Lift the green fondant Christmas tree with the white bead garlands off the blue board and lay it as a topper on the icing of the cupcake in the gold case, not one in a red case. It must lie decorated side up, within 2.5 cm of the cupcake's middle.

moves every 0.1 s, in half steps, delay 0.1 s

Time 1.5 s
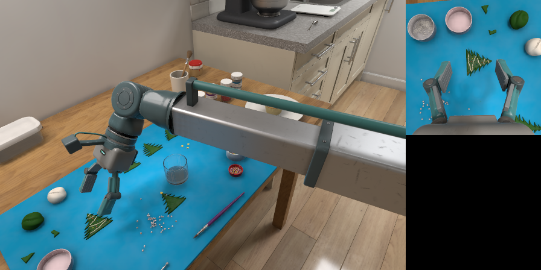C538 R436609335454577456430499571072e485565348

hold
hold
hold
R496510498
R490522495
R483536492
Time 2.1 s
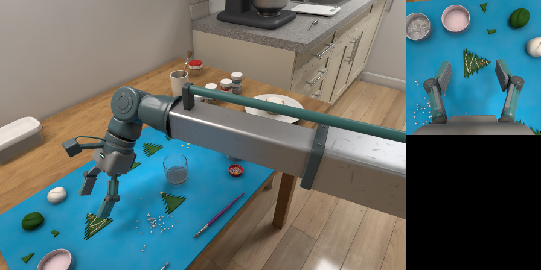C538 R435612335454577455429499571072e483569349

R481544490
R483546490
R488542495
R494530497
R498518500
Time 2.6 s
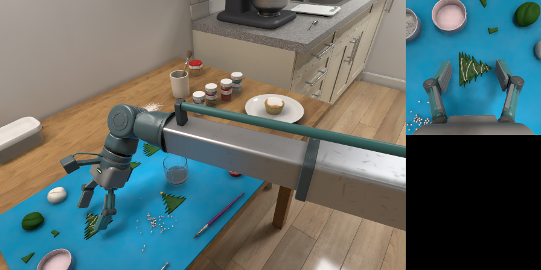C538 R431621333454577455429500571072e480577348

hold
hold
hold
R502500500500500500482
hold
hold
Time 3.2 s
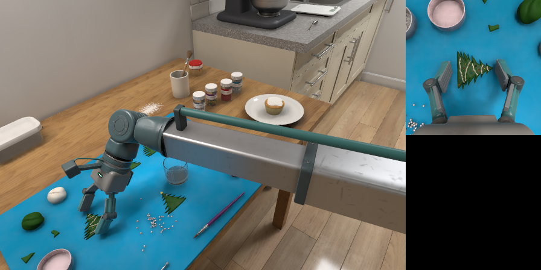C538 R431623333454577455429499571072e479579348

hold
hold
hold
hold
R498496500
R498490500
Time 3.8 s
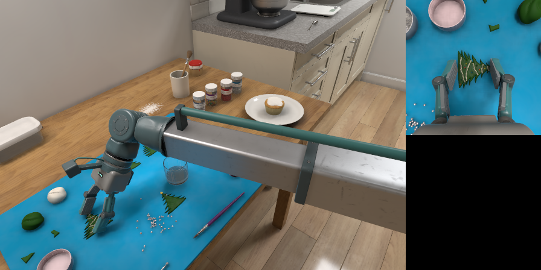C538 R431623333454577455429500571055e479579348

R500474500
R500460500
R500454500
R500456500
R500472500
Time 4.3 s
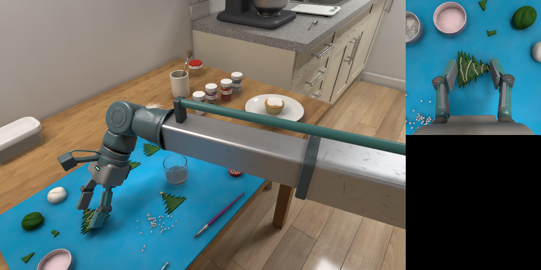C538 R431617333454577455429499571055e479573348

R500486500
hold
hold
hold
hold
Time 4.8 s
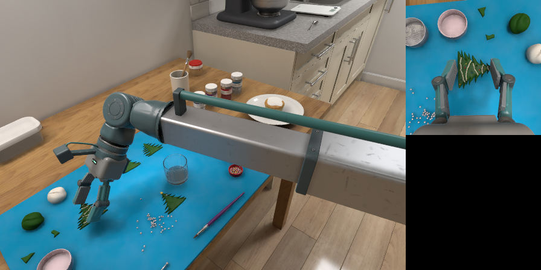C538 R431613333454577455429499571056e479570348

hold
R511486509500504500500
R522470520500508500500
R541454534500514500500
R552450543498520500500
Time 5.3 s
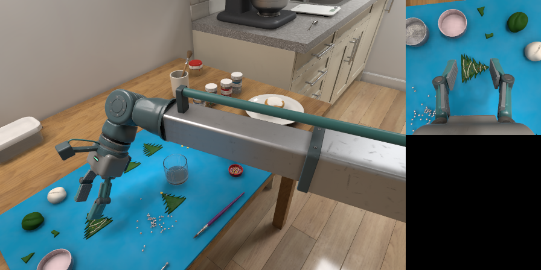C538 R433611335453577456431499572054e482568348

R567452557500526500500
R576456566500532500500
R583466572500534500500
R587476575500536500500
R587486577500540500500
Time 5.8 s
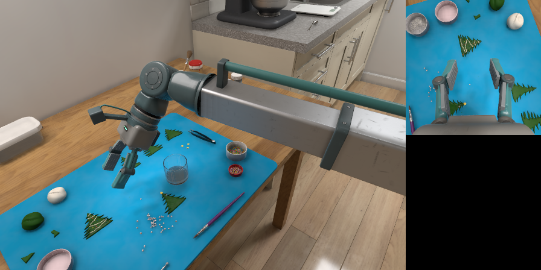C538 R448601347445576466447500585054e500559354

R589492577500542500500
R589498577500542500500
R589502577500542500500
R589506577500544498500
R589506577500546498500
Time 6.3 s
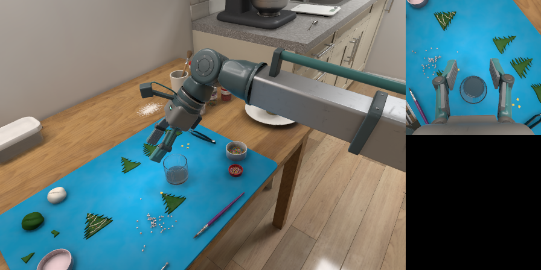C538 R468599365437576485477500597054e524558359

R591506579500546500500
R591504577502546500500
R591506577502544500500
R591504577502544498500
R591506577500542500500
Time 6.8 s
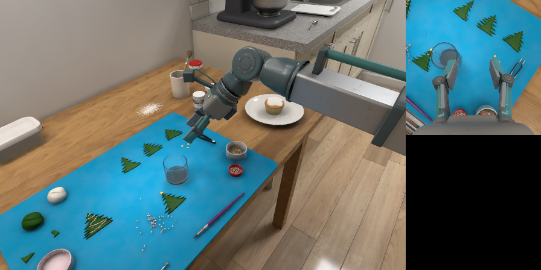C538 R489600383436576508512500599054e544559362

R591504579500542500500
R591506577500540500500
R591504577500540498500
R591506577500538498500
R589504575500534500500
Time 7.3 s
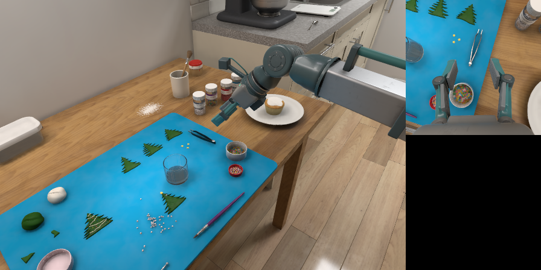C538 R509601400442577527543501590054e560560367

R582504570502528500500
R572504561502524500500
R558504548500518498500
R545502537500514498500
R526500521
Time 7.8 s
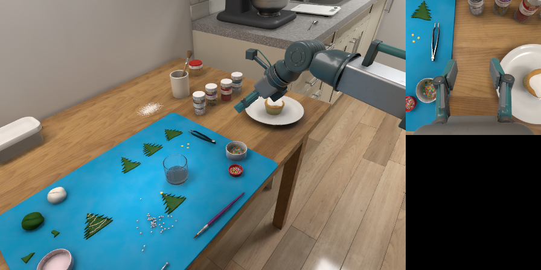C538 R528602416450577540563500578054e573561374

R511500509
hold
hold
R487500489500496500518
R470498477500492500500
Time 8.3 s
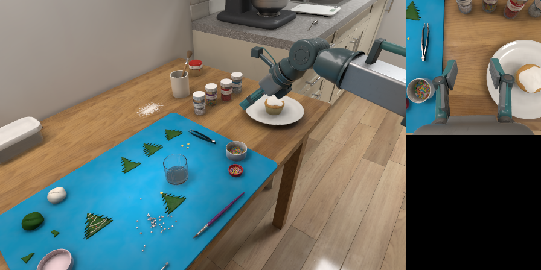C538 R531602418451577541564500577054e574561375

R454498461500486500500
R440498452500482500500
R431498441500476500500
R424498436500472500500
R420496434500468500500
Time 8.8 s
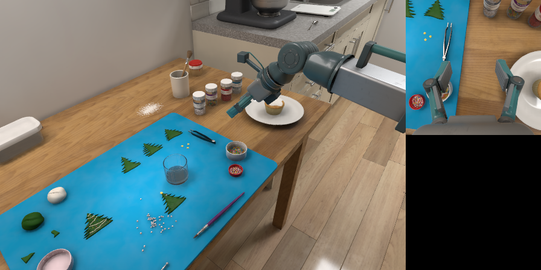C538 R517602406445577533551500586072e564560369

R420496434500466500500
R420496432500462502500
R420498432500462502500
R420498432498460500500
R420496434498460500500
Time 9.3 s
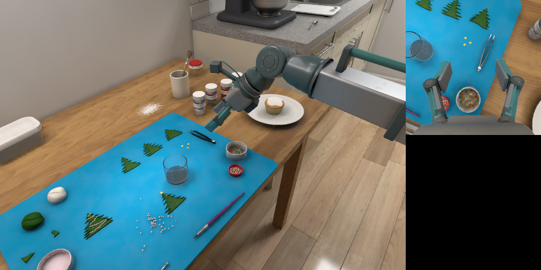C538 R500601393438577519528499596072e554560365

R420496434500458500500
R420496432500458502500
R420498432500458500500
R422498432498458500500
R422496432498458500500
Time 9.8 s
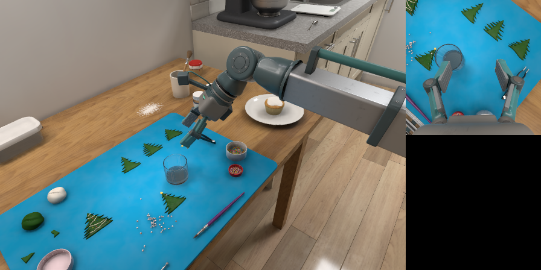C538 R482600377436577498496500600072e539559363

R422496432500458502500
R420498432500458500500
R422502434500458500500
R422506434498460500500
R422512434498462500500
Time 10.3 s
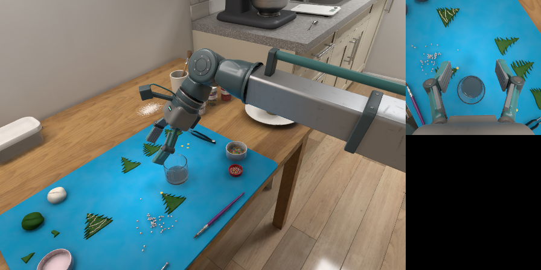C538 R464600362440577477464500593072e520558361

R422516432500464500500
R424520434500466500500
R426526436500468502500
R430532439498470502500
R437534448500474500500
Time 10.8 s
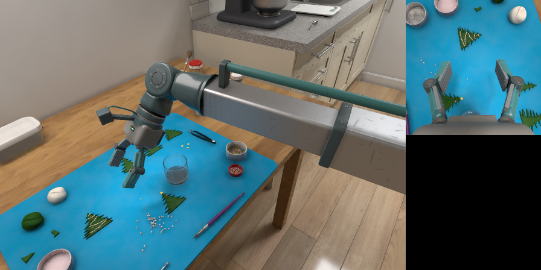C538 R446605347449577461440500580072e499562357

R448532455500480500500
R461526468500486500500
R474522477500490500500
R485512487
hold
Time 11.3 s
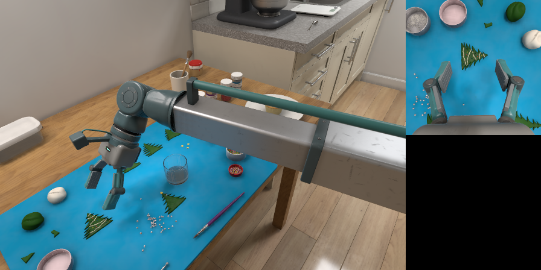C538 R436611339454577455429500571072e485568353

hold
hold
R492510495
R485520487
R478534478500502500500
R476542476
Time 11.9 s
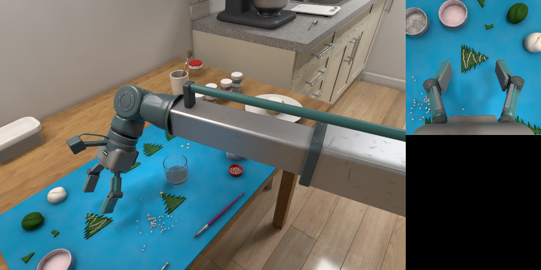C538 R435613337455577455429500571072e483570351

R480546478
R485544485
R491532491
R496520498
hold
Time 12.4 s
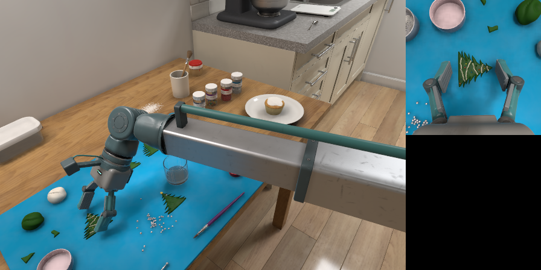C538 R431622333454577455430500571072e479578348

hold
hold
R500500500500502500482
hold
hold
hold
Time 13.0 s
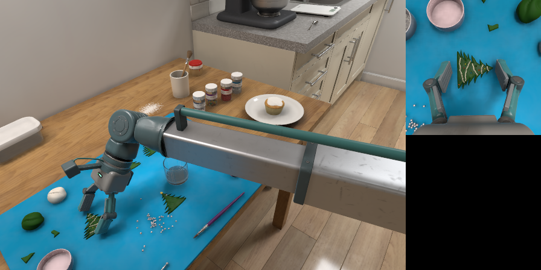C538 R431623333454577455430500572072e479579347

hold
hold
hold
R500496500
R500488500
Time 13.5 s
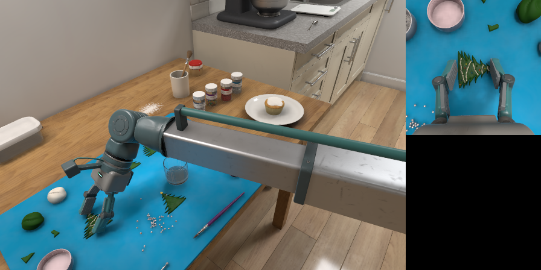C538 R431623333454577455430500572055e480579347

R500474500
R500462500
R500454500
R500456500
R500470500
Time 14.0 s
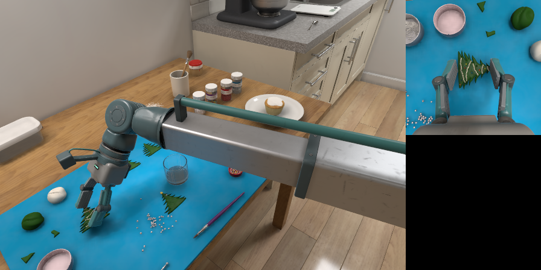C538 R431616333454577456430500572055e480573347

hold
hold
hold
R511484509498504500500
R522470520500508500500
R541456534500514500500
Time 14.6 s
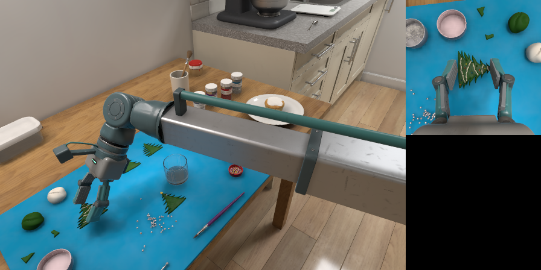C538 R431613333454577456431500572055e480570348

R552450543500520500500
R565452555500526500500
R576456566500530500500
R584466570500534500500
R585476575500536500500
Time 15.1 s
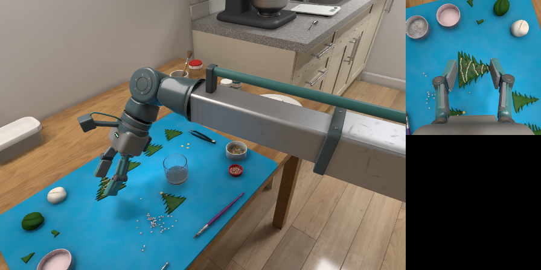C538 R443602344447577464444500583055e495560352

R587484575500538500500
R589492577500540500500
R589498577500542500500
R589502577500544500500
R589504577500544500500
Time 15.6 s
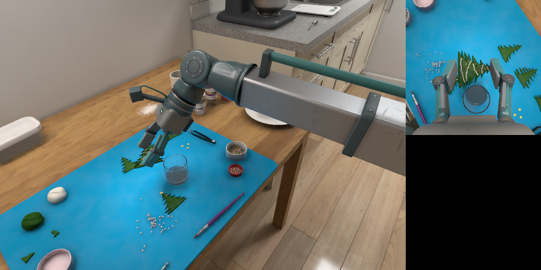C538 R464599361438576481471500596055e519557358

R589506577500544500500
R589506577502544500500
R589506577502544500500
R589506577500544498500
R589506577500544498500
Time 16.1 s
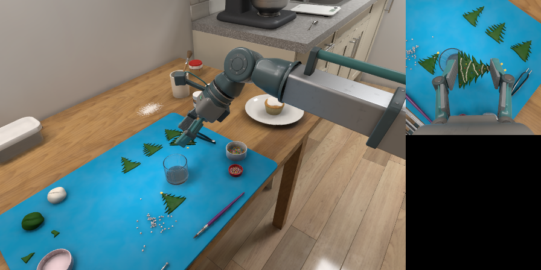C538 R484600379435576503505500600055e540559361

R589504577500544500500
R591504577502542500500
R591504577500540500500
R591506577500538498500
R589506575500536498500
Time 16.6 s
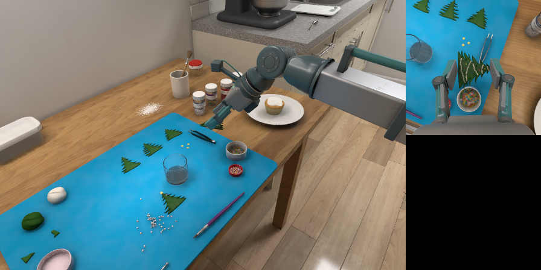C538 R505601396440576524538500593055e556560365

R587504575502534500500
R582504570502530500500
R572504561500524500500
R558504548500518498500
R545502537500512498500
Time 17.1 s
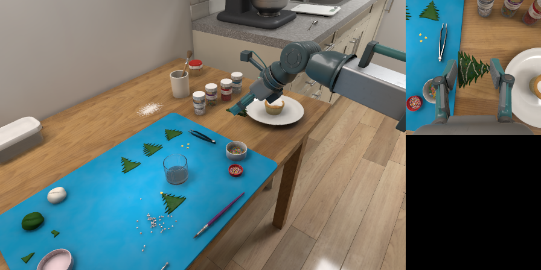C538 R524602413448576538560501580055e569561372

R526500521
R511500509
hold
hold
R515502513500502500500
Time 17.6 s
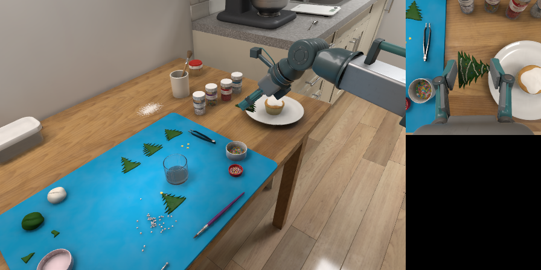C538 R530602417451577541564500577055e573561374

R532504527
R550506545
R561508554
R574508566
R580510570
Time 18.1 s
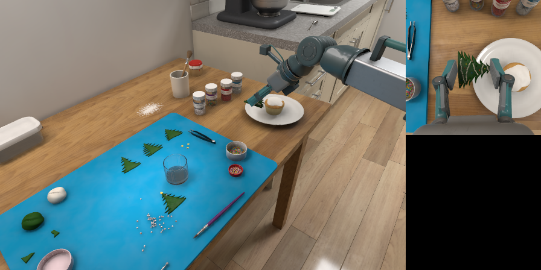C538 R541604427451577541564500577055e582562383

R578512568
R568518561
R552526545
R537532532
R519528516
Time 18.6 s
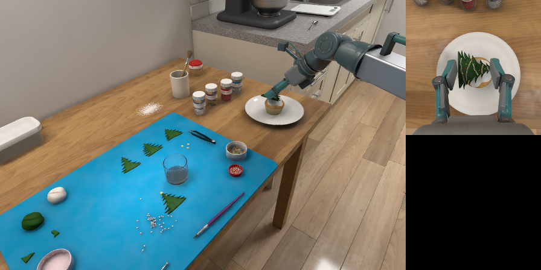C538 R554608439451577541564500577055e593564393

R509520507
hold
hold
hold
R500500500500500500515
hold
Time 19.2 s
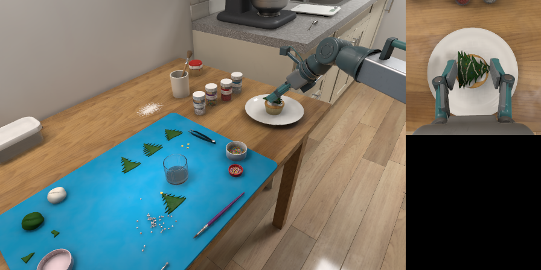C538 R556611441451577541564500577055e595568395

hold
hold
hold
hold
hold
R500492500
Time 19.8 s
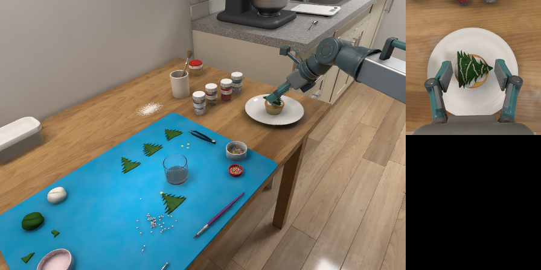C538 R556611441451577541564500577070e595568395

R500482500
R505466494
R513454489
R526442478
R539438468
